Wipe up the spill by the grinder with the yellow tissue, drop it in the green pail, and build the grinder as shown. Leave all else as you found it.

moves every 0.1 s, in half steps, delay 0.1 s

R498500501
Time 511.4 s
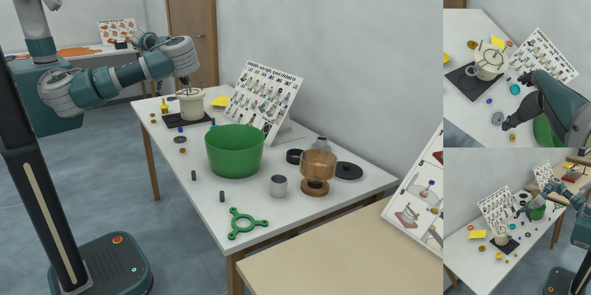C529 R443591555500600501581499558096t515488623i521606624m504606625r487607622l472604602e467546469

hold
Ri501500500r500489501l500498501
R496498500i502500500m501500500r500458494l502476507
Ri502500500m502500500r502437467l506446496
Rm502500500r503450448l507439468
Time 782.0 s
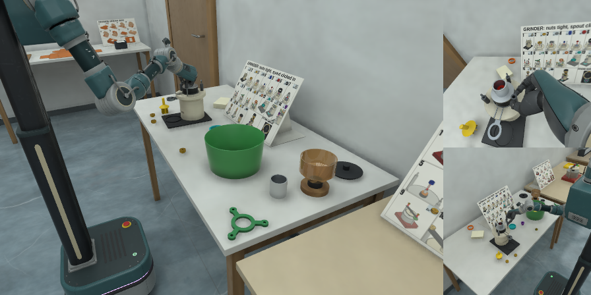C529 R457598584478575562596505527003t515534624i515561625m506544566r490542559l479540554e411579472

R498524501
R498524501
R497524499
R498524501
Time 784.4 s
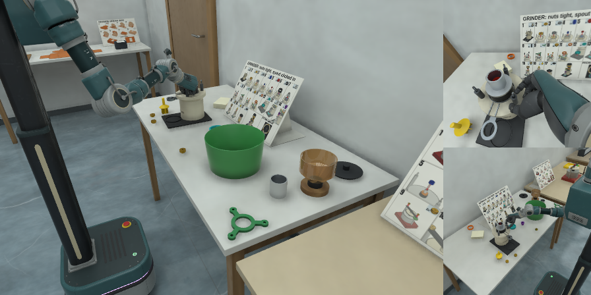C529 R457607585478575562596505527012t515527625i515567625m506542572r490540566l479539559e409580472

R498470501l500500501
R498464501m500501501
R498466501m500501501
R496478502
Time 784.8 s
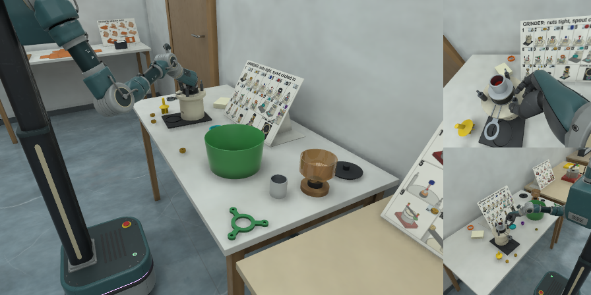C529 R457600584478575562596505527013t515527625i515567625m506543574r490540566l478539560e411579472

hold
hold
R498500501
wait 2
Rt500499500i500502501m500500501
Rt500491501i500511502m499501509
Rt500477502i501524502m498514535
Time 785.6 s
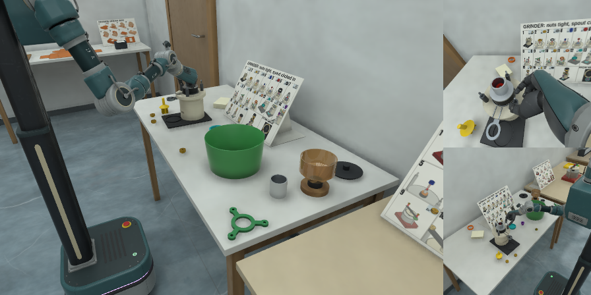C529 R457599585478575562596505527014t515526625i515568626m506544575r490540566l478539560e411579472

Rt501470500i504531499m497543547
Rt500470497i507526497m499557538
Ri506515497m502542516
Ri504506498m503523501
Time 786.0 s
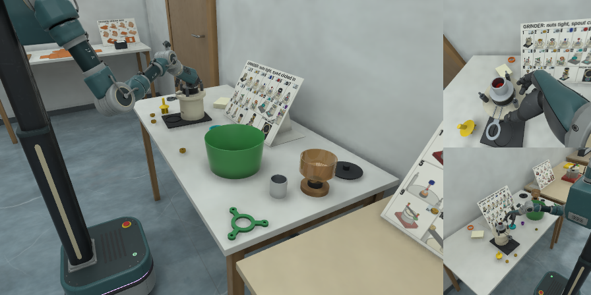C529 R457599585478575562596505527078t515497625i519600626m504581623r490540566l478539560e411579472

Rt500497499m502510499
hold
R495500491498502501500t500505501i501496500m500494500
R494504470496504502500t500510501i501498500m500495500
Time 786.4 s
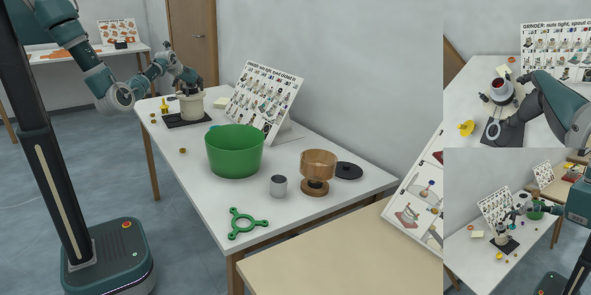C529 R457599584478575562596505527096t515488623i523601626m506605625r490540566l478539560e411579472

R492508444493506504500i501499499m500495500
R489510420490508503500i500503498m500497500
R486512406488508504500t500501500i500504498
R486514397487510505500i500505498e482492420
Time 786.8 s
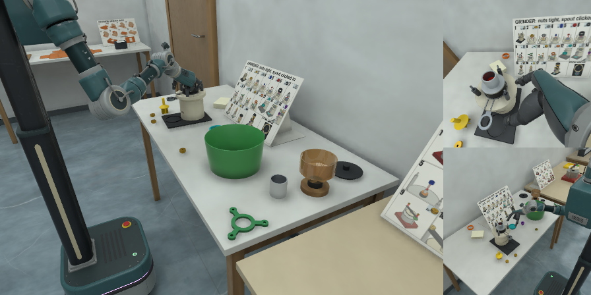C529 R455601571480578559597509522084t515498624i523595627m506598625r490540566l478539560e407579460

R487516395487512505500t500504501i500506498m500498500l501500499e483486417
R486516393487512505500t500500501i501507498m500499500l501500500
R484516394486510503500t500499500i501503498
R485516395486512503500i501502498
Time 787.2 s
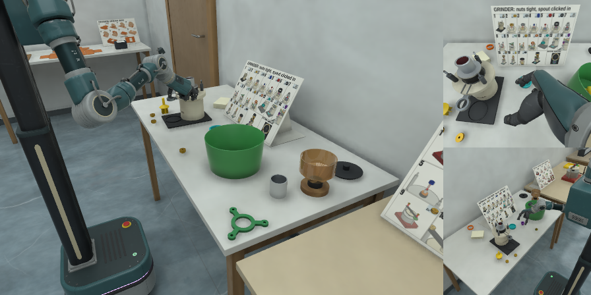C529 R453605548482583553598514513083t515499625i523598627m506596625r490540566l479539560e402576442

R487516395487512505500
R486516393487512505500i500504498
R486514393486512503500i500504498
R489516394486512503500t500502500i500508498m500499500e476448422
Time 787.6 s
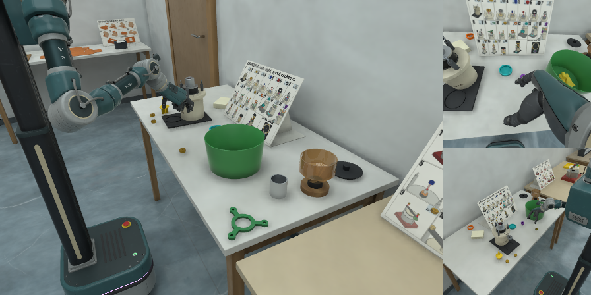C529 R450608525484587546598517502083t515497624i523595627m506596625r490540566l479539560e395569425

R493516394486512503500t500507501i500506498m500497500r500500499l500500499e482442424
R499516393486514503500t500511501i500502499m500495500r500500497l500500497e482440429
R505516394487514502500t500498500m500501500r499500500l500499500e485438436
R515516396487512502500i500497499r500500501l500500501
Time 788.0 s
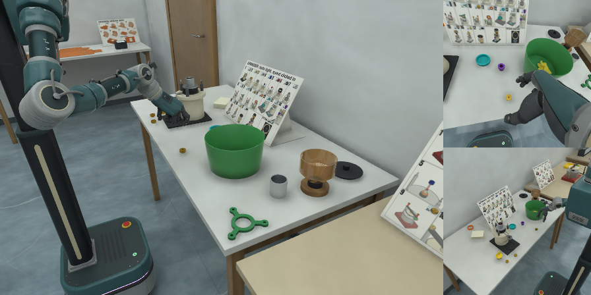C529 R450612501486591539598519491076t515505625i523599626m506593625r490540564l479539558e391556410

R524516396487512500500r500500502
R532516399487514500500
R538516402487514500500
R546516405487514500500
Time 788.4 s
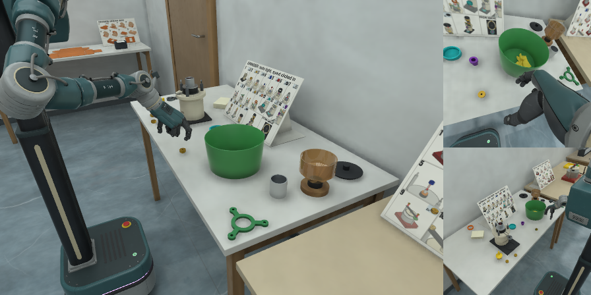C529 R456616479489594532596518480083t515498625i523597625m506596625r490540566l479539560e390545402

R554516408487514500500e520462481
R559516412487514500500e525468487
R562514415487514500500
R565514416488514499500
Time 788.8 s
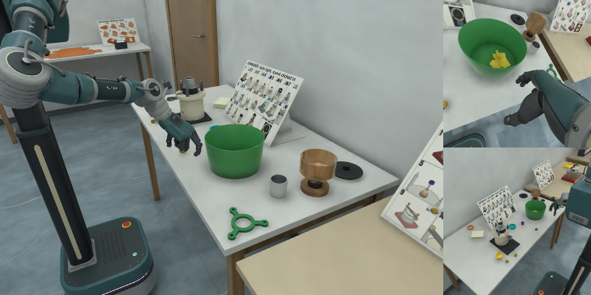C529 R467619459491597525594516469083t515498625i523597625m506596625r490540566l479539560e395539399

R565514416487514497500
R565512416487514497500
R565512416487514497500e529500508
R564514414487516497500e530504511
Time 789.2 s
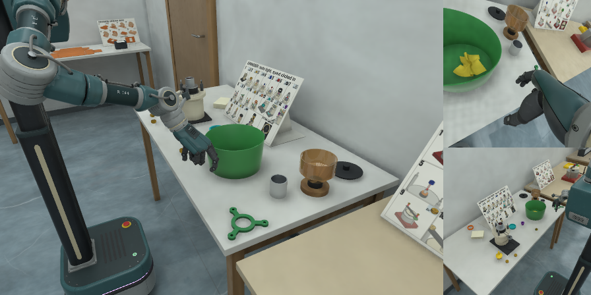C529 R482623441494598517590513459083t515498625i523597625m506596625r490540566l479539560e400538400

R562514415487516497500
R563514416487514497500
R563514416487514497500
R563516416487514496500
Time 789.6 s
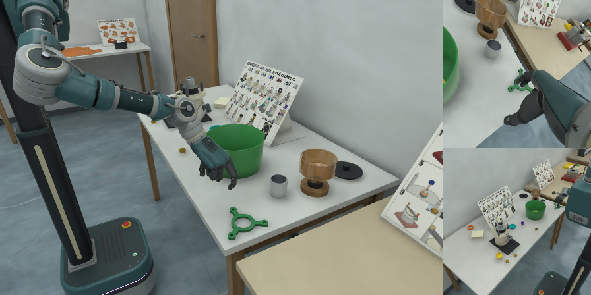C529 R496626422496599509585508448083t515498625i523597625m506596625r490540566l479539560e406541404

R559522423488514495500
R552536431489514496500
R535544451491510496500
R516546478494506496500
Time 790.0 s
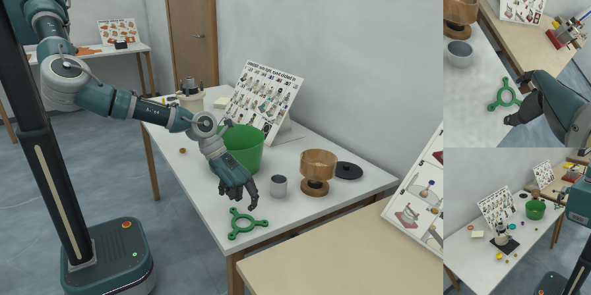C529 R508633406498600502580503439083t515498625i523597625m506596625r490540566l479539560e414549413

R501534497
R497514504
hold
hold
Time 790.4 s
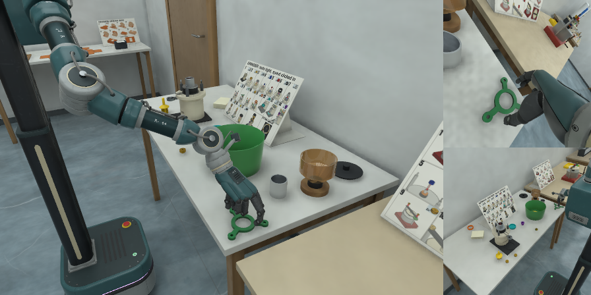C529 R510639404499600501579501438083t515498625i523597625m506596625r490540566l479539560e415552417

R498514505499504498500
R501528511497506499500t500502500i500496500m500497500
R500536509497506499500m500498500
R500532504t500507501i500495501m500496500r500500498l500500498
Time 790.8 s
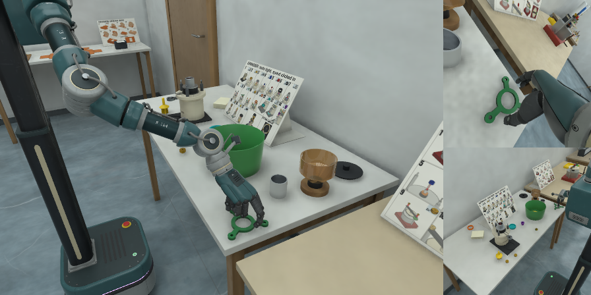C529 R510643405500600500577500436080t515499625i523595625m506595625r490540566l479539560e417556421

R496524500t501500500i500499500m500499500r499500500l500499500
R496516500t500500499r500500501l500500501
Rr500500501l500500501
R496504502
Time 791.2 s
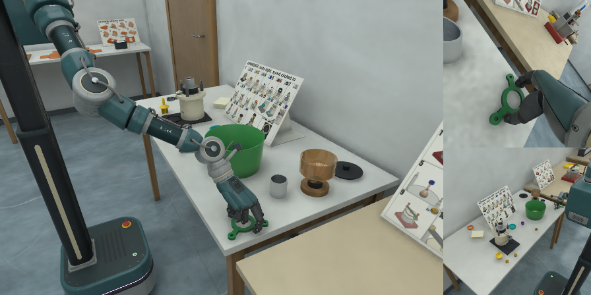C529 R510647405500600499576499435076t515501624i523592625m506592625r490540566l479539560e418557425

Rm500501501
hold
Rt500501501m500502501
R495506503m500503501
R495508503
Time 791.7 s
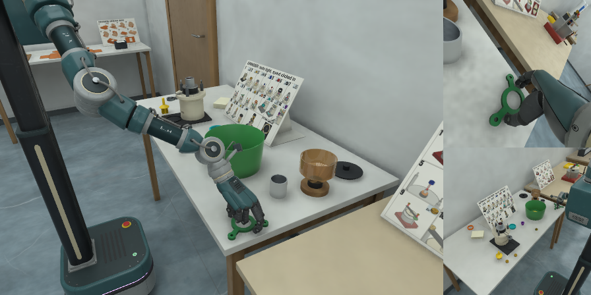C529 R511647405501600499576499435076t515500624i523593625m506591625r490540566l478539560e419557425

R495510503m500504501
hold
Rm501505501
Rt501501500
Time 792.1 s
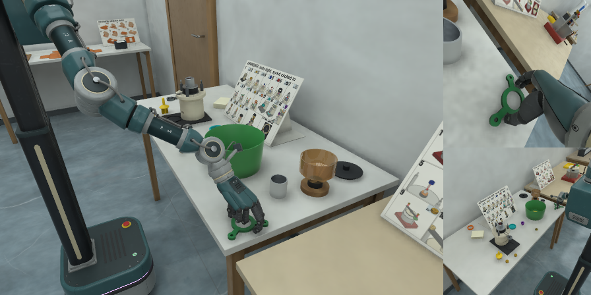C529 R511647405501600499576499435075t515500624i523590625m506590625r490540566l478539560e419557425

Rt501502500i500495501m501499501
Rt500504500i500493501m500495501
Rt500505500m500495500
Rm500495500
Rt500506500m500495500
Rm500495500
Rt501507500m500495500
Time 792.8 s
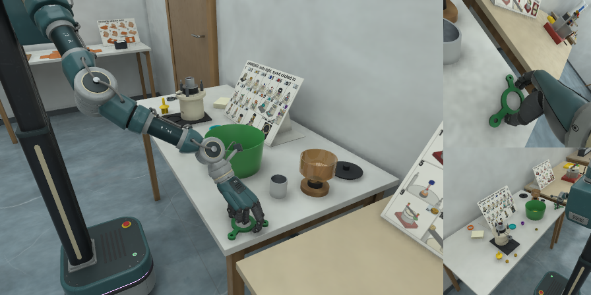C529 R511647405501600499576498435071t514502624i523589626m506586625r490540566l478539560e419557425

Rm500495500
Rt501507500m500495500
Rt500503501
Rt500503501i501501500m500500501
Rt501512501i500497500m500496500r500500499l501500499
R491510505501500502500t501520499i500493500m500493499r500500497l501500497
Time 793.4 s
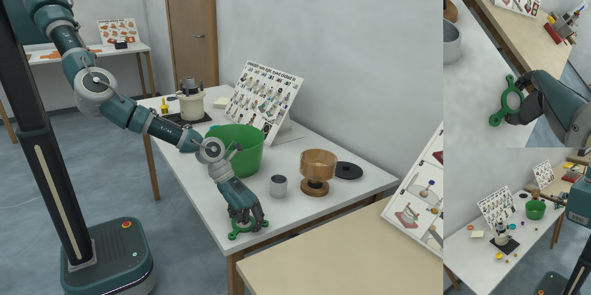C529 R511647405501600499576499435067t515503624i523589626m506583625r490540566l478539560e419557425

Rt501526498i500490500m500489498
Rm500488498r500500497l501500497
Ri500491500m500486498r500500497l501500497
Rt501523497m500485497
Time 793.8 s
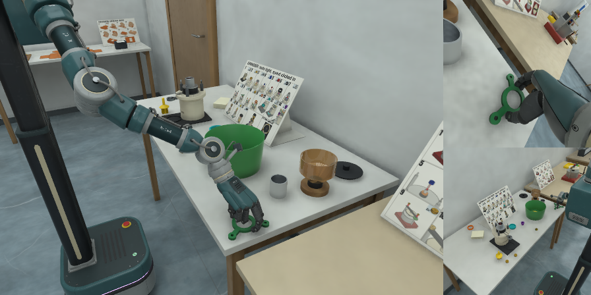C529 R511647405501600500576499435062t515507624i523585626m506584625r490540563l479539556e419557425

Rr500500497l500500498
Rr500500497l500500498
hold
Rt501523498r500501498l500501498
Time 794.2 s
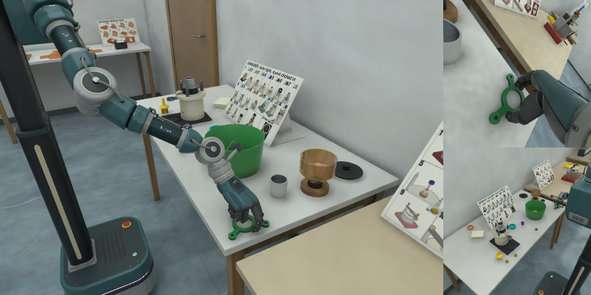C529 R511647405501600500576499435061t515508624i524585626m506584625r490540558l479540552e419557425

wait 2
R493490504r499501499l500501499
R493466504501494502500
R496430509500484500500e478458439
R492408520500472500500r500501499l500501499
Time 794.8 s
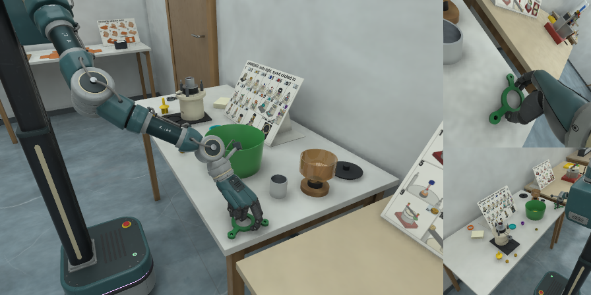C529 R511643406501600500578499437061t515508624i524584626m506584625r490541557l478541551e415554418

R484402539501466502500
R481408559501464502500
R477422579501462502500
R475436591501462502500
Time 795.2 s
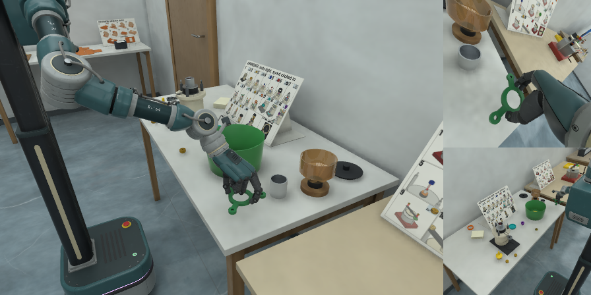C529 R508624415501600499591499458061t515508624i524584626m506584625r490542556l478542550e411540405

R472452599501464502500
R470462605501464502500
R469470608501462502500
R469476608503462501500
